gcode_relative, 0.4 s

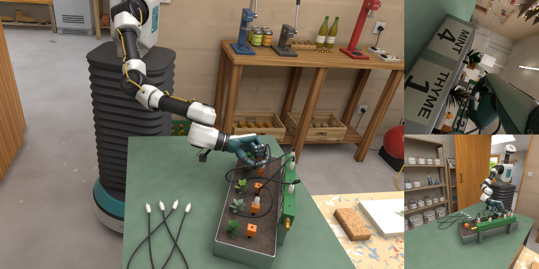R 628 -615 109, 81 -51 -28, 56 83 9, 0, tips 16 36 106, 18 57 108, 7 45 62, -10 43 55, -22 42 50. Base. Camera 521 -1420 701, -10 83 -54, 98 18 9

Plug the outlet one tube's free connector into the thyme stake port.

G91 G1 X1.1 Y1.7 Z-10.3 A1.2 B-0.2 C0.0 S0.0
